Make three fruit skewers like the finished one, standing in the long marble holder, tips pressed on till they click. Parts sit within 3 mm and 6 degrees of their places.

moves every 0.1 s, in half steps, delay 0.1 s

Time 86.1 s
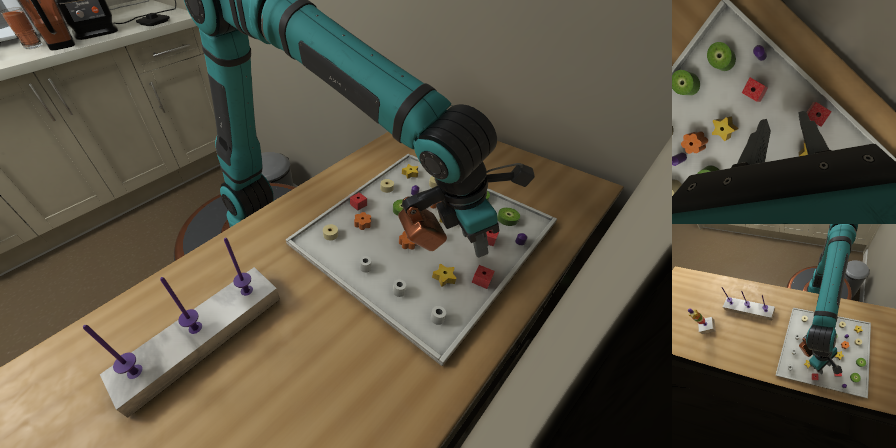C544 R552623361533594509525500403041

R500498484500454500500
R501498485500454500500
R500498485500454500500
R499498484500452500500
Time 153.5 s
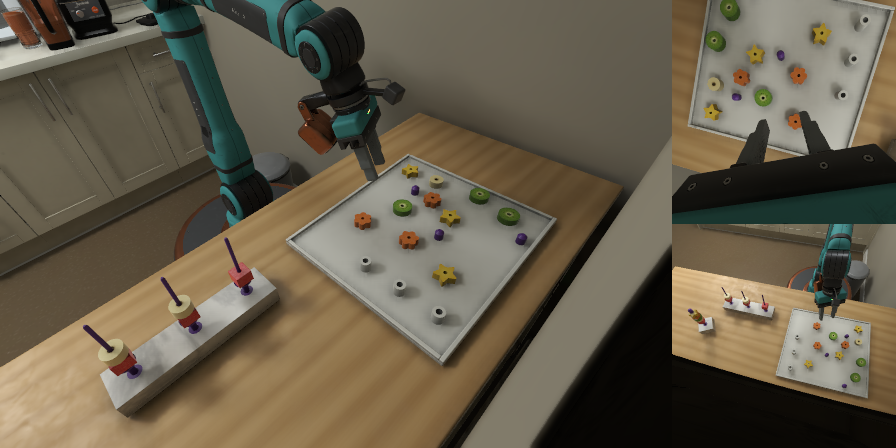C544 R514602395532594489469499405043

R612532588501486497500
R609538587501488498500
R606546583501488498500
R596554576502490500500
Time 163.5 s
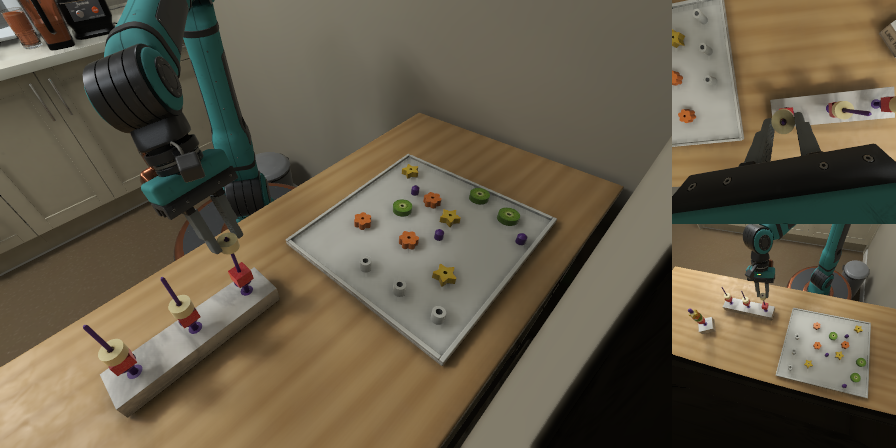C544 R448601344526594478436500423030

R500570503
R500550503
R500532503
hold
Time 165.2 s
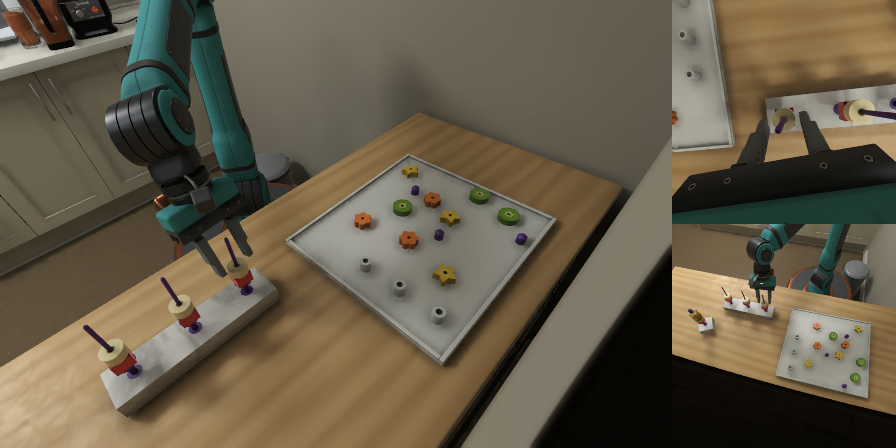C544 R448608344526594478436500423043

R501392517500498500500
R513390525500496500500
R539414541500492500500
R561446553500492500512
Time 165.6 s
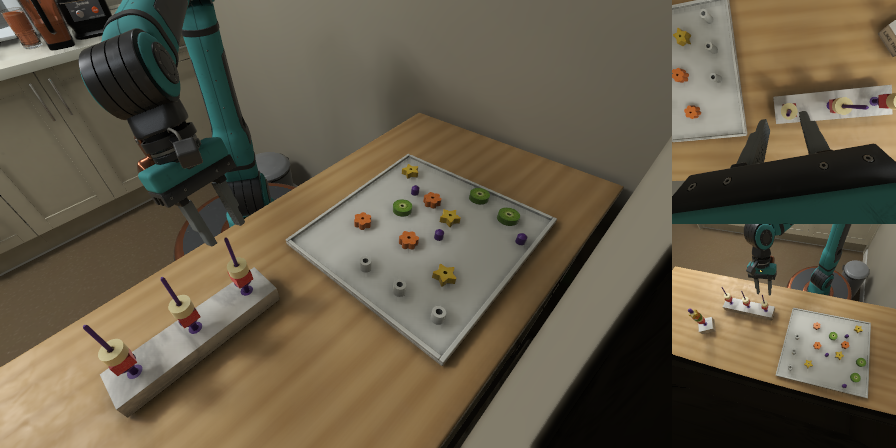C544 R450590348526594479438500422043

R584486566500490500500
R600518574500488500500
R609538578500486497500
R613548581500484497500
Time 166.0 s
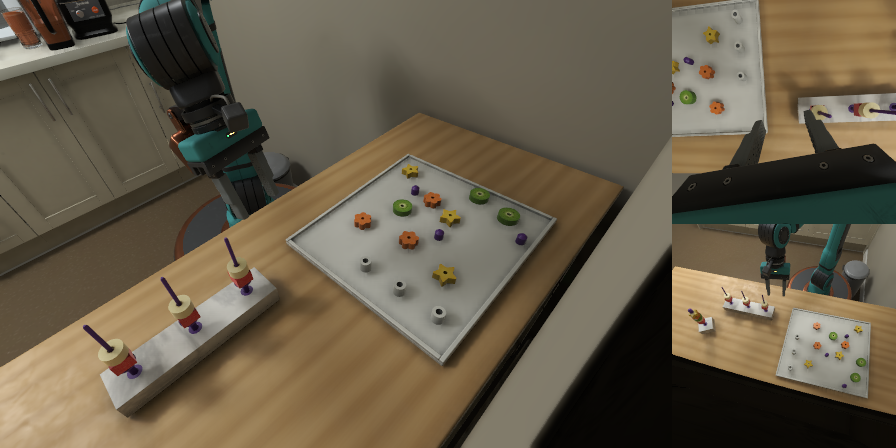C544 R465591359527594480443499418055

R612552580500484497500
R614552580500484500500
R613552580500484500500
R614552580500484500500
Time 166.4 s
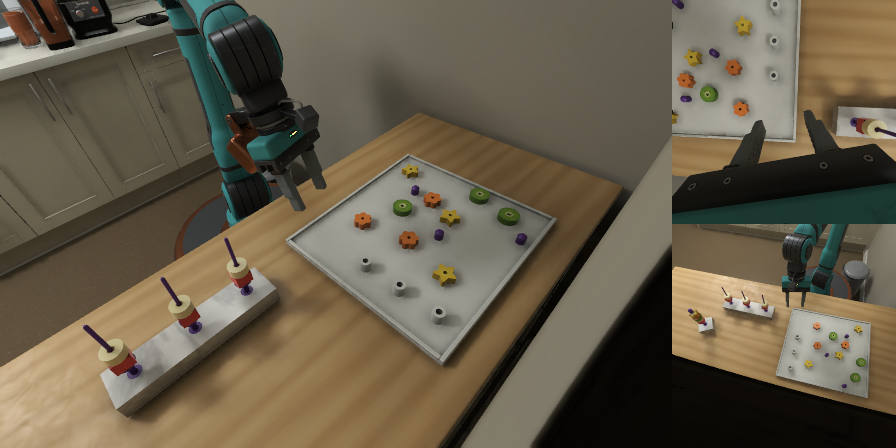C544 R484599372529594482450499413055

R613552580501484497500
R614554579501484497500
R613556579501484497500
R612558578502486499500
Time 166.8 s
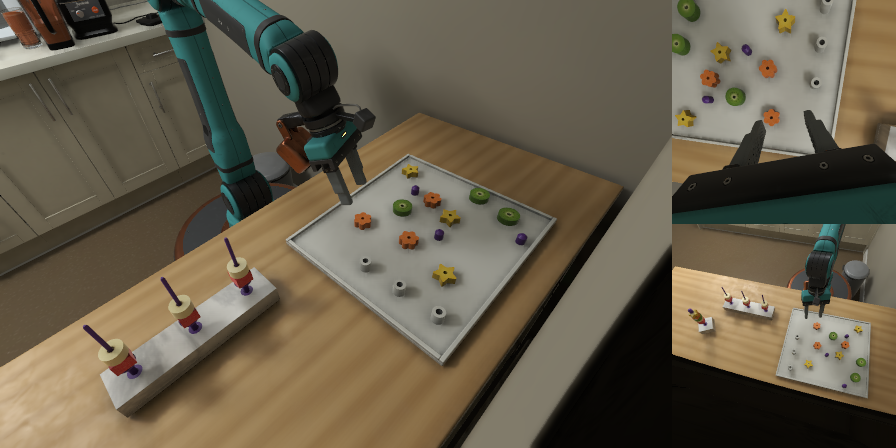C544 R503608384530594485458499409055

R605558574502488499500
R595556567501490497500
R575550555501492497500
R558544541
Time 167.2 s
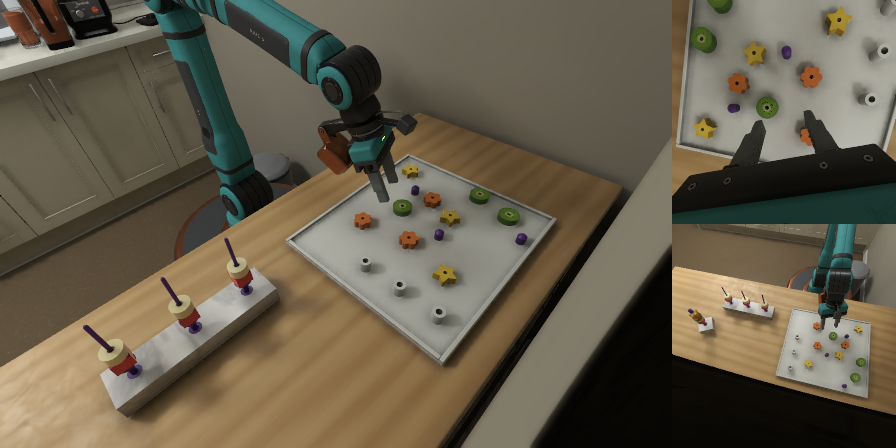C544 R519618396531594487463500407055

R536532526
R520522514
R507512508
hold
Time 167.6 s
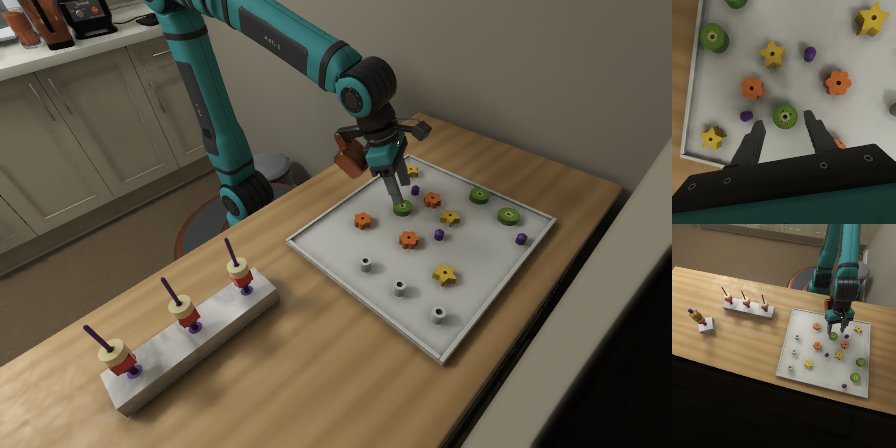C544 R524623399532594488464500407055

hold
hold
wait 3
R500512500
R500528500
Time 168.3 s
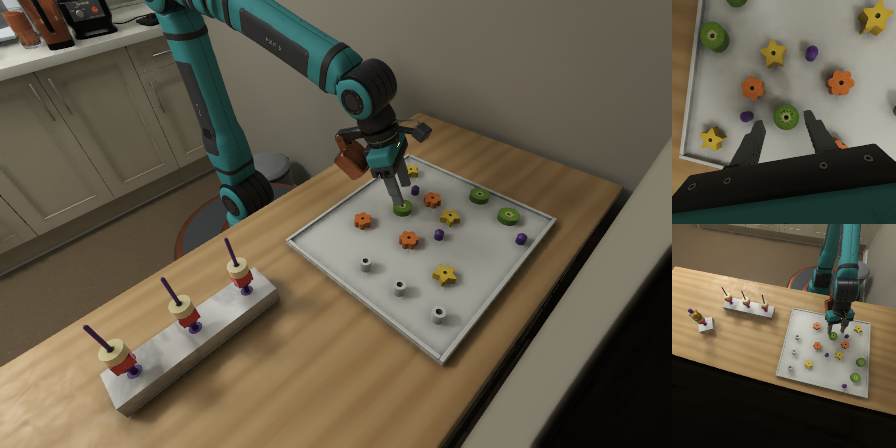C544 R524623399532594488464500407055

R500542500
R500544500
R498536501
R498526501
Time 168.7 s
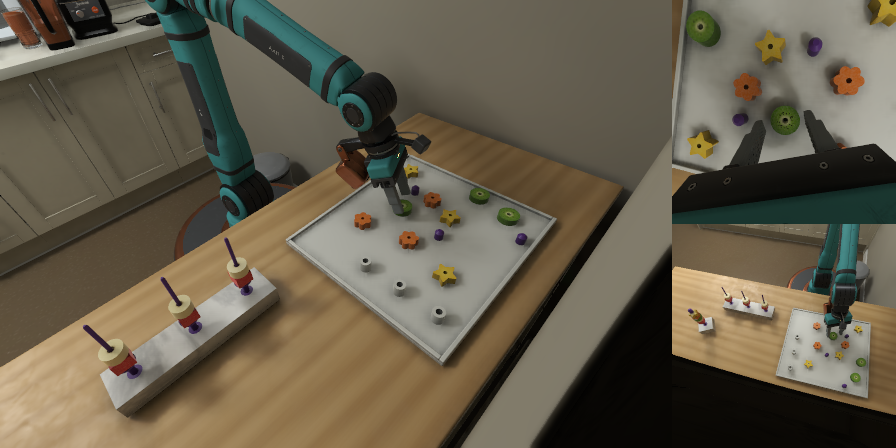C544 R525631399532594488464500407055

hold
R498504501
hold
R498498501498500501497
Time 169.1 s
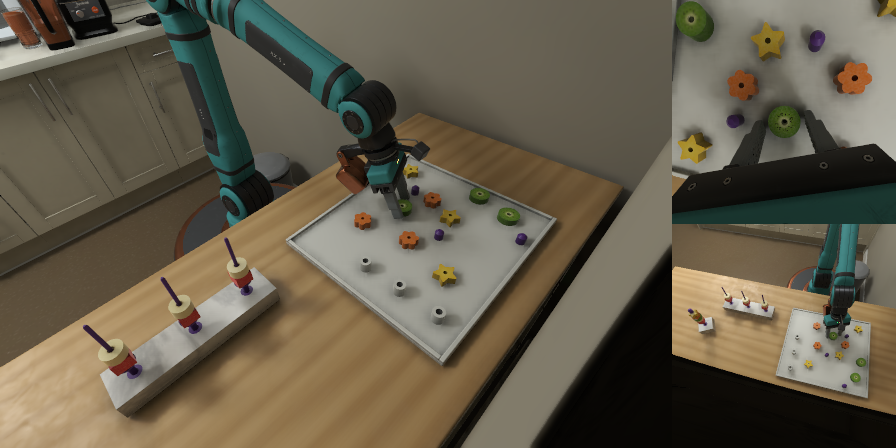C544 R524632399532594488464500407055

hold
hold
R498498501500500500497
hold
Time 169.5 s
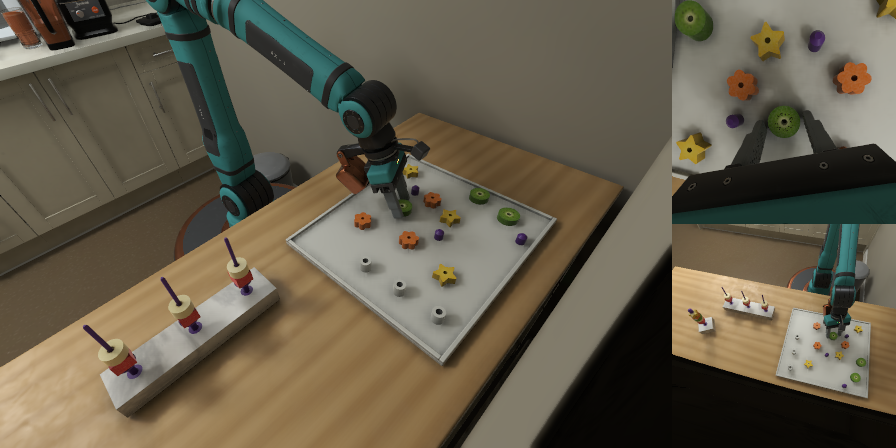C544 R524632399532594487464499407049

R498498501500500500497
hold
R499498503500500500497
hold
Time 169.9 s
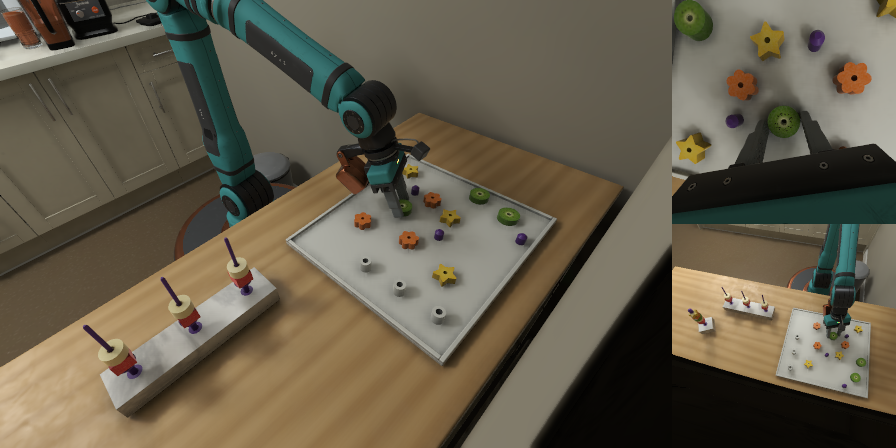C544 R524632399532594487464500407043

R498498501500500500497
hold
R498498501500500500497
hold
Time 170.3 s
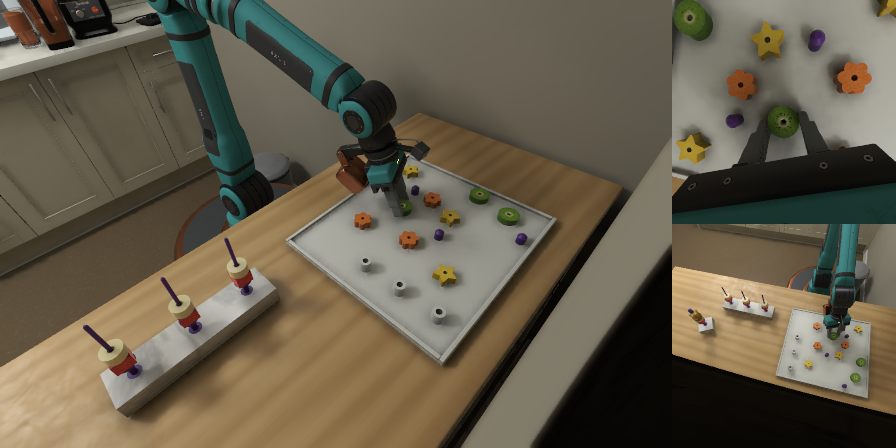C544 R524632399532594487464500407039

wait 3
R498482501500500500497
R497462499
R492432495
R482410487500504500500
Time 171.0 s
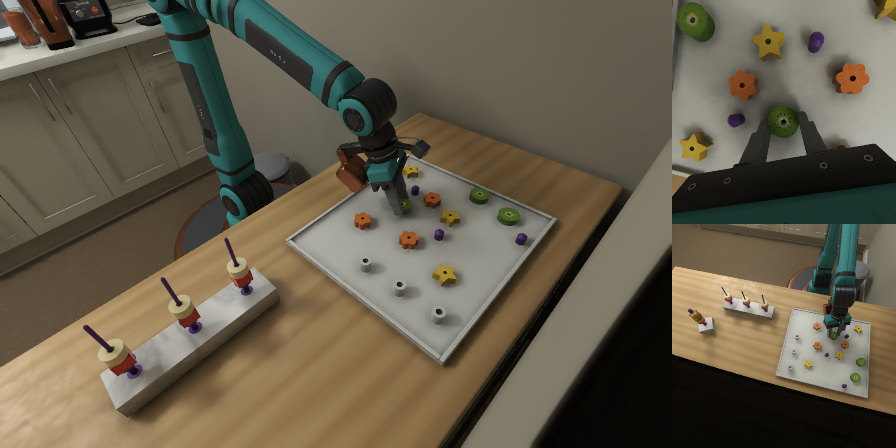C544 R524629399532594488464500407038

R465394475500506500500
R448388460500508500500
R429396447500508500500
R412408435500508500500
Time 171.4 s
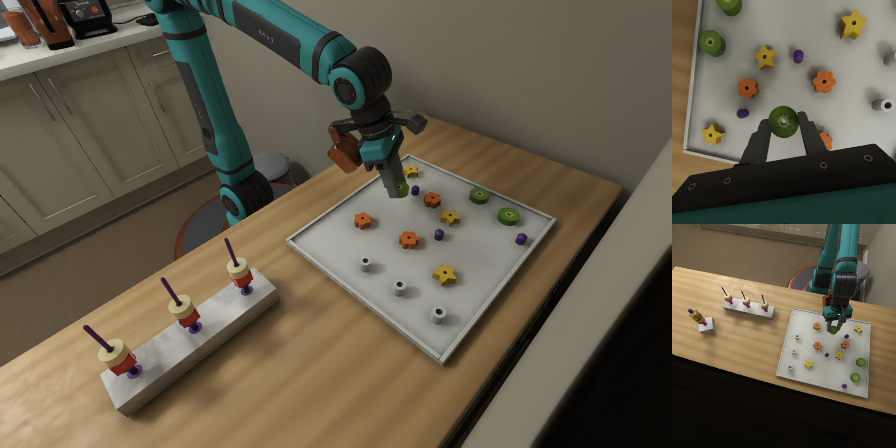C544 R518613394531594487461500408038

R401426427500510500500
R393440420500510500500
R389454416498510501500
R386462414498512501500
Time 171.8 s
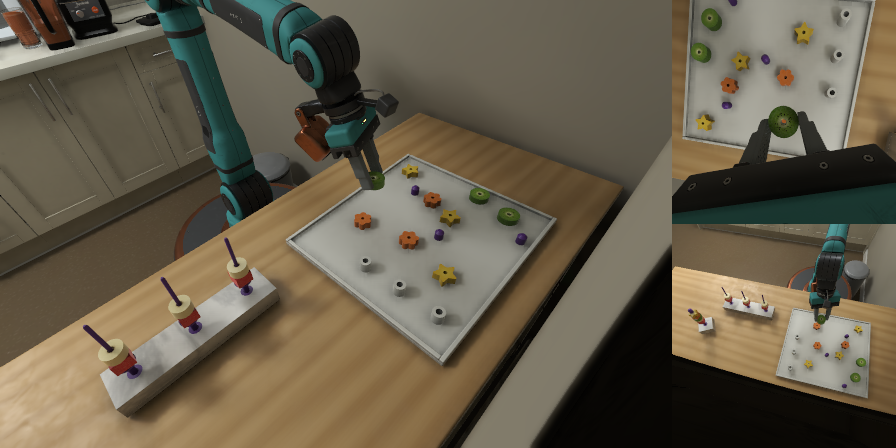C544 R502600382531594486457501410038

R384470414498512501500
R384474413498512501500
R383474413498512501500
R384474411498512501500
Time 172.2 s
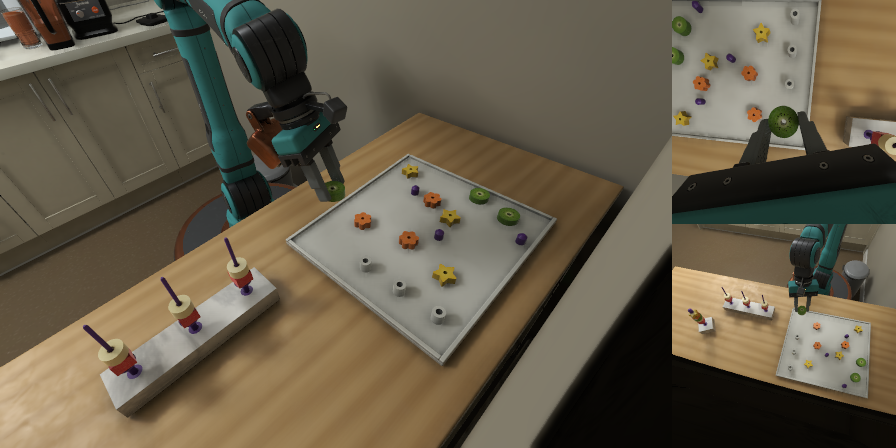C544 R484595368530594483451500413038

R383474413501512502500
R384474411498512501500
R384476412498512501500
R384476411498512501500
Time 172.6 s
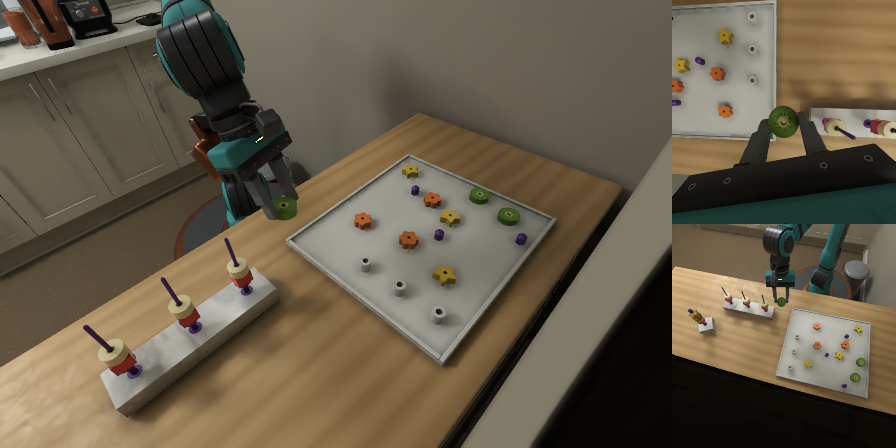C544 R465591353529594482445501416038

R382474413499512503500
R384476412499512503500
R384478413498510501500
R384482414500510500500
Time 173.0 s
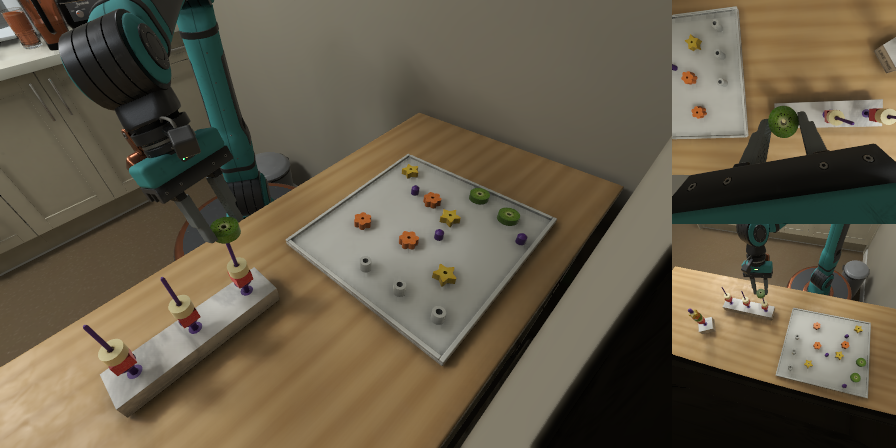C544 R446587338528594480440500420038

R389486416498508501500
R397494423498508501500
R416504436
R437512454
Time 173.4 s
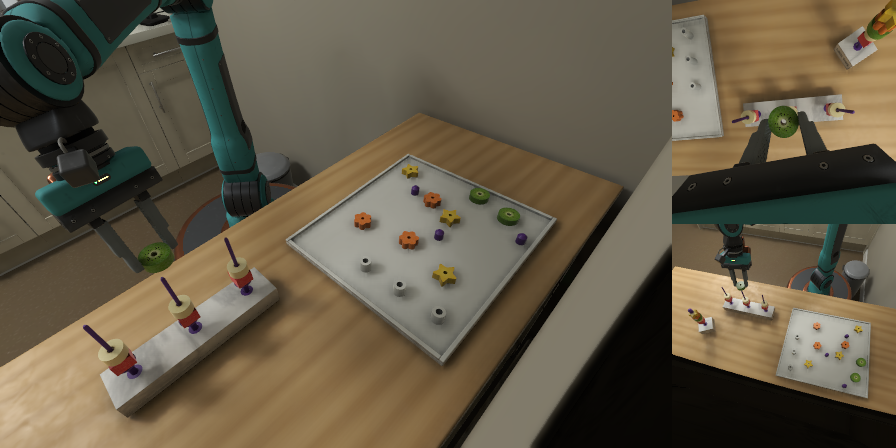C544 R428585325527594478437500423038

R460516471
R480514485
R492510496
hold
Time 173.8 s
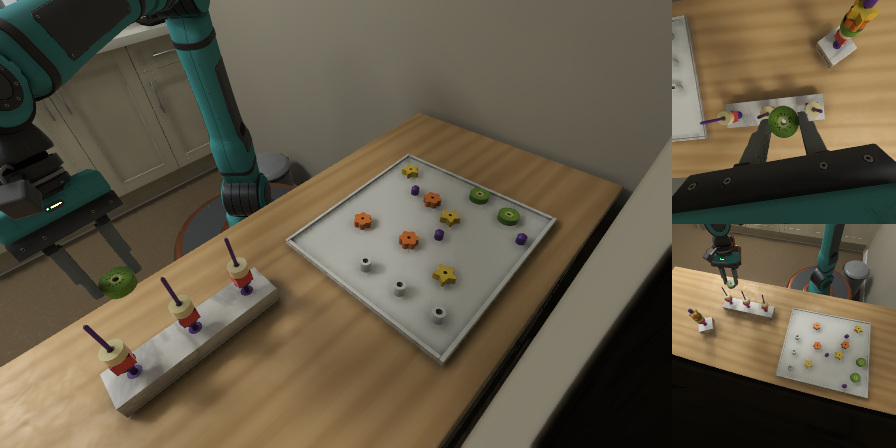C544 R421587319527594478436500423038

hold
hold
hold
R488498489
R474498472
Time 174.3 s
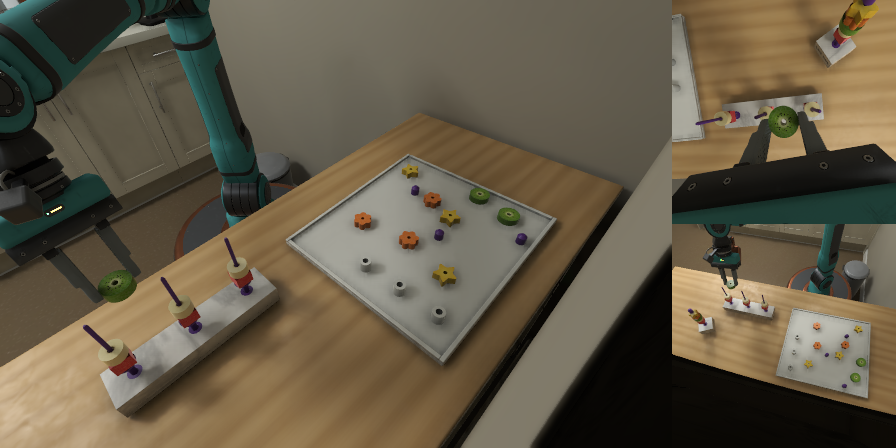C544 R421588319526594478436500423038

R460498455
R454500447
R461506457
R473516471
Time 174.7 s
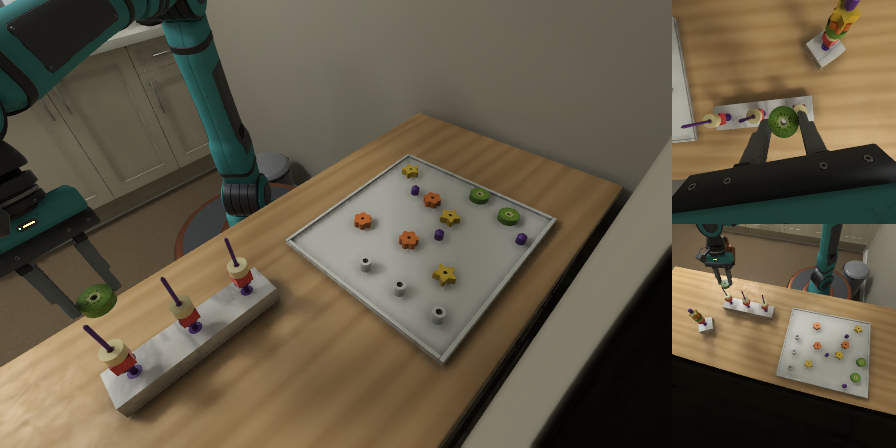C544 R415588312526594478436500423038

R487518487
R495520497
R498524501
R500532503
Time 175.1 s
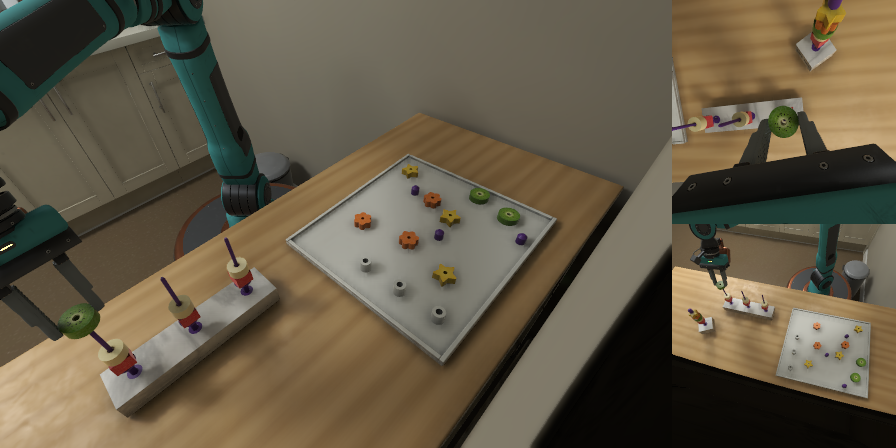C544 R412592309526594478436500423038

R500548503
R500562503
R501564502
R501556502
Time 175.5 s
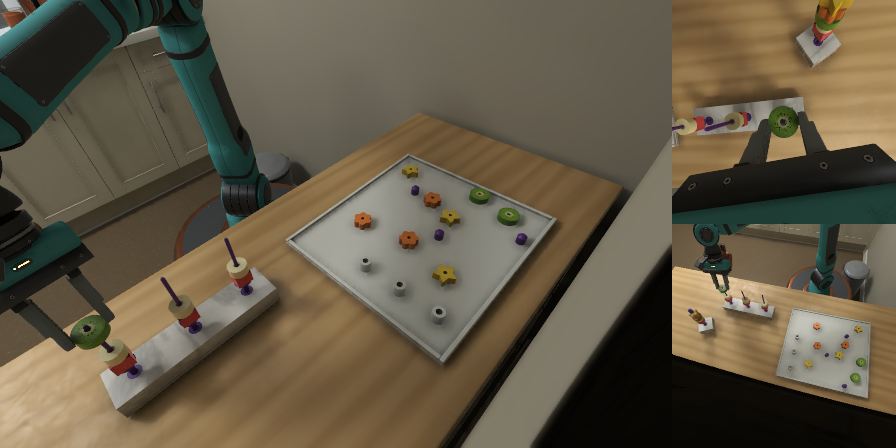C544 R412601309526594478436500423038

R500538503
R501524504
hold
hold
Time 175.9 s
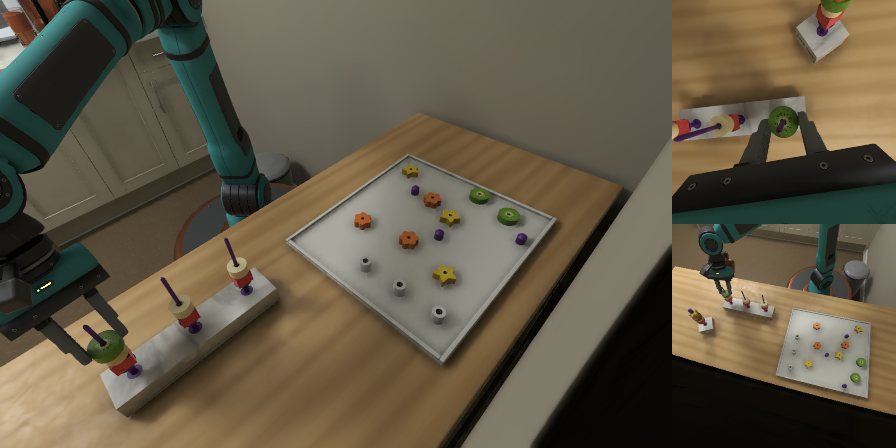C544 R412608309526594478436500423038

R500498503
hold
hold
R500498503500500500514
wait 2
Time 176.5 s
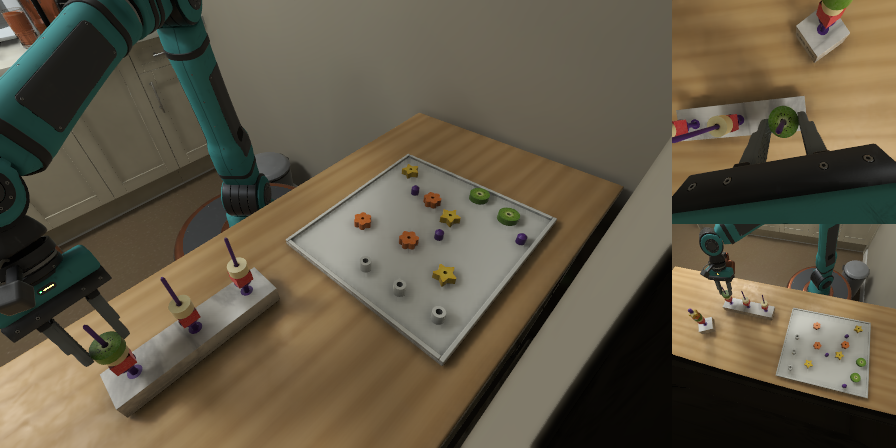C544 R412608309526594478436500423050

hold
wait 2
R500480503
R498462504
R496432508
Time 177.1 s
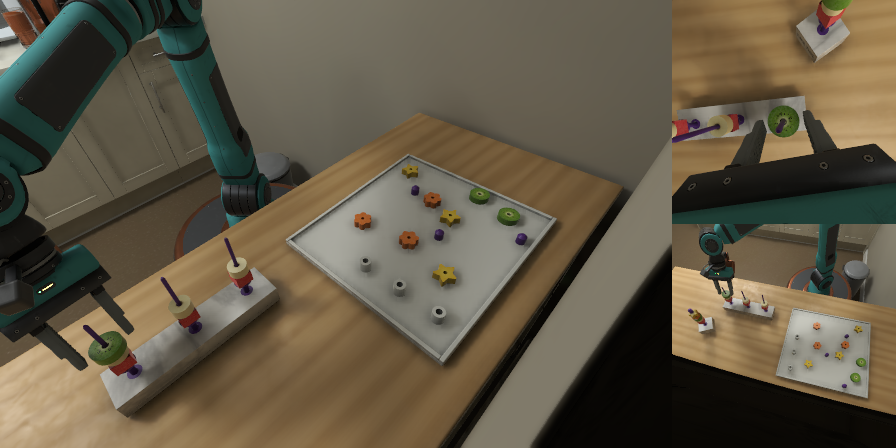C544 R412606309526594478436500423052

R499410511
R514398520500498500500
R534400529500496500500
R564424540500494500500
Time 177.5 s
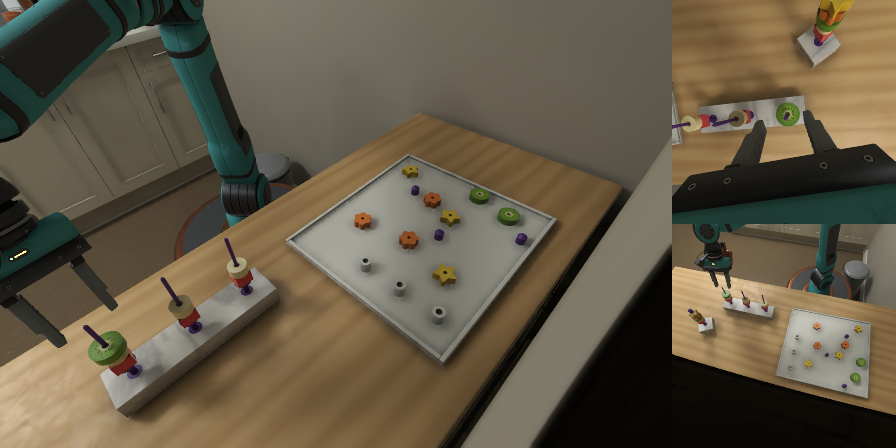C544 R414591311526594478437500423052

R590452550500492500503
R612484559500490500500
R622506561500490500500
R627520564500490500500
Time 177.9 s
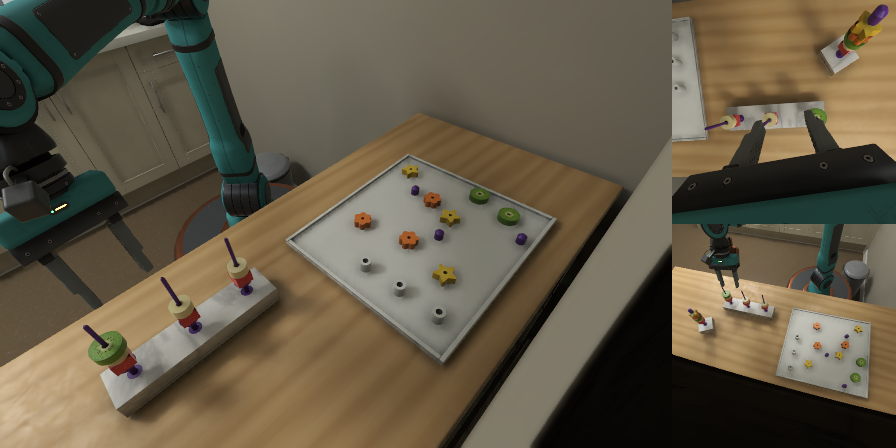C544 R430586320527594479440499420055

R629524563500490500500
R630526564502488499500
R630526563500488497500
R629528562501486497500
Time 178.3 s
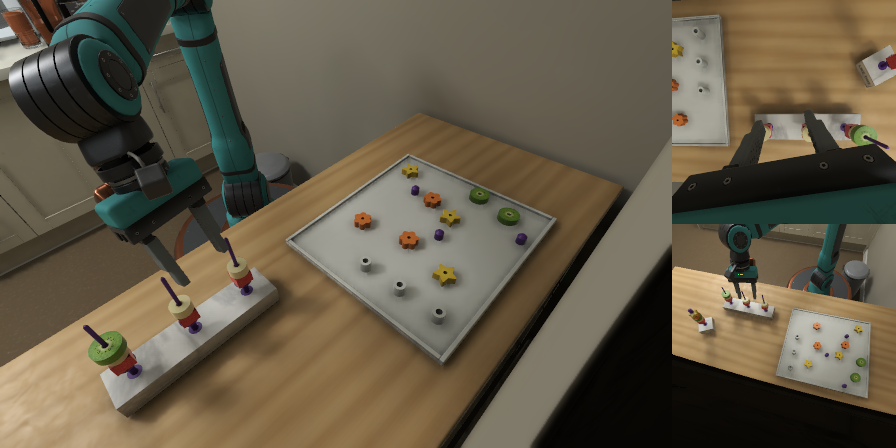C544 R452591330528594481445500416055

R630526563499486498500
R630526565500486500500
R630526564500488500500
R631528563502488499500
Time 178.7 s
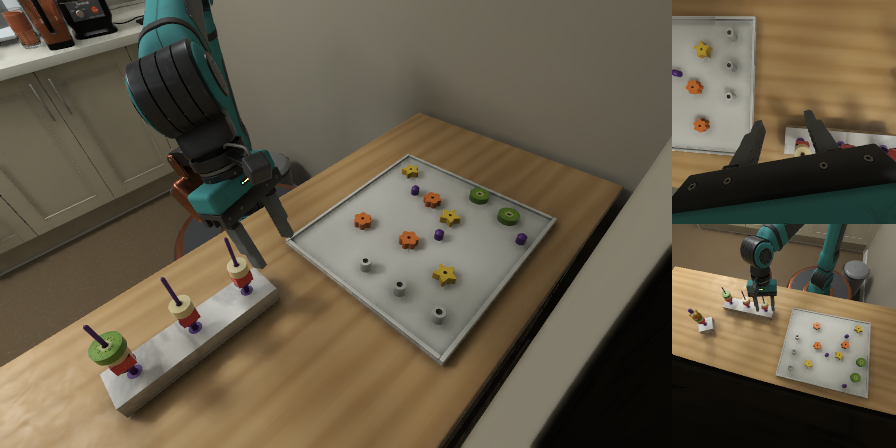C544 R473595340529594483452499412055

R631528563501486497500
R630528562501486497500
R628526563499486498500
R630526562499486498500
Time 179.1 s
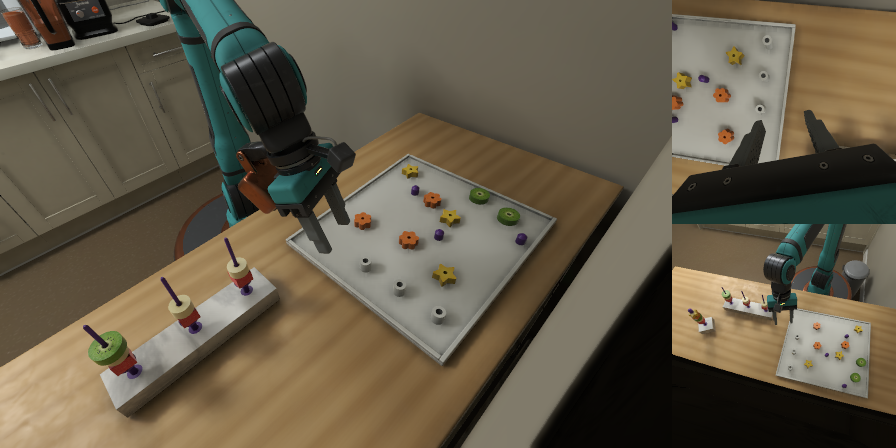C544 R495600350530594485458499409055

R630526563500486500500
R629528561502486499500
R629528561502486499500
R629528561501488497500
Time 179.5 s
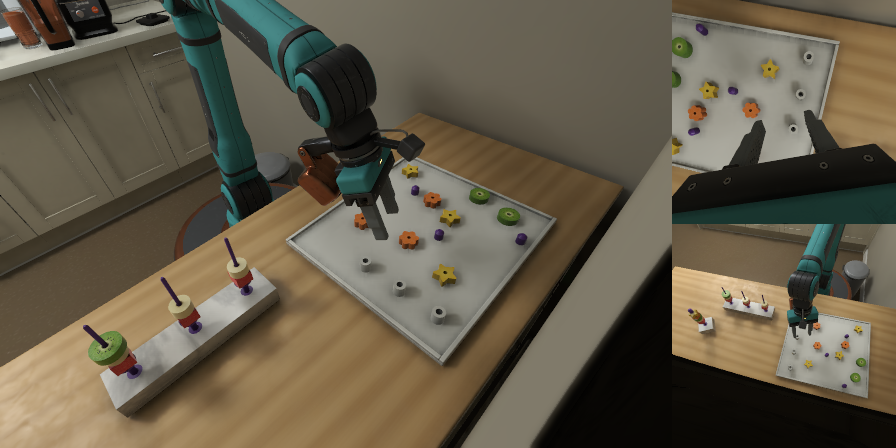C544 R516605360531594488465499406055

R630528563501488497500
R630526563499488498500
R630526562499488498500
R631528562499488498500
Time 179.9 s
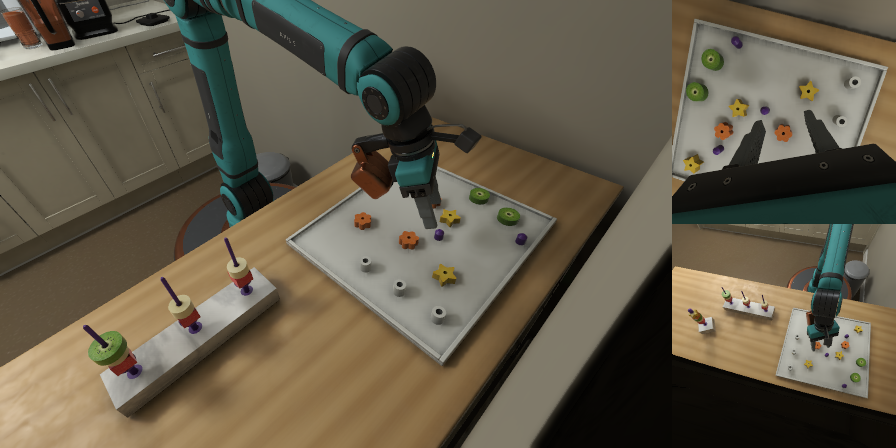C544 R538610370532594490472499404055

R629528562501488498500
R629530561501490498500
R627530560501490498500
R621534557500492500500
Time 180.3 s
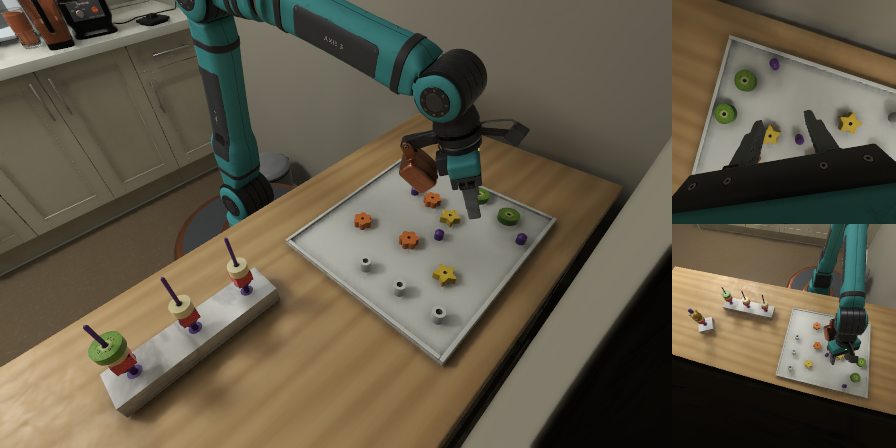C544 R559615380533594492477500403055

R611534552500492500500
R589532542
R566530531502496498500
R538524519
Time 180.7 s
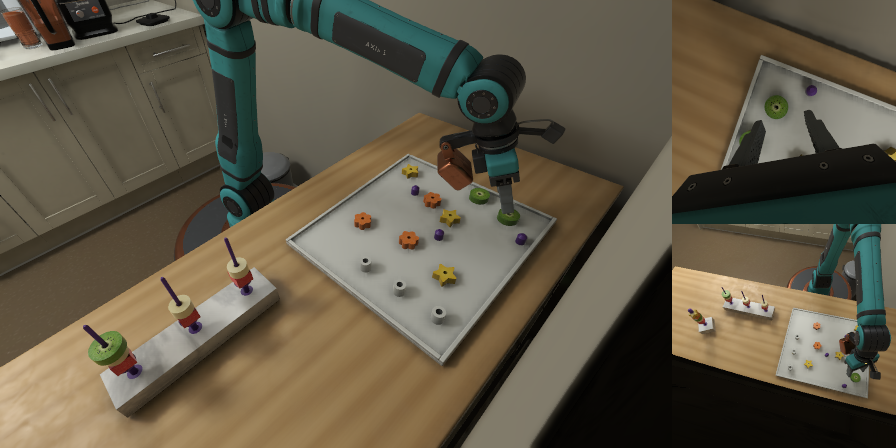C544 R575621387533594493480499402055

R520518510
R507508505
hold
hold
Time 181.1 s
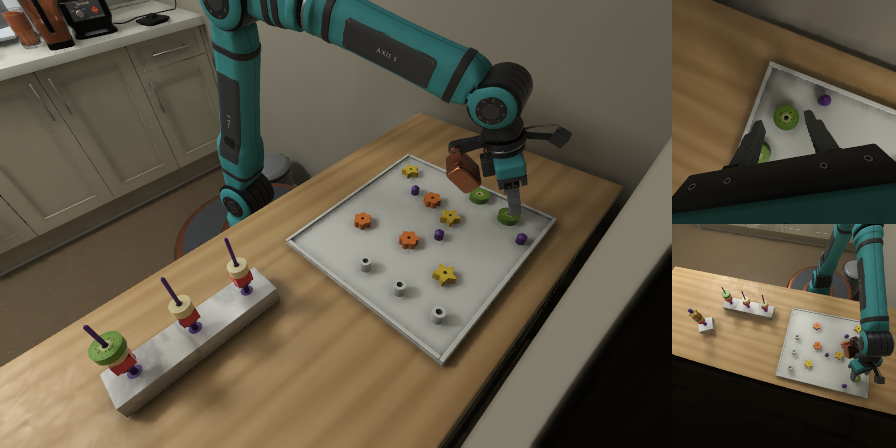C544 R578623389534594493481500402055

R498498500
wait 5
R496496499
hold
hold
hold
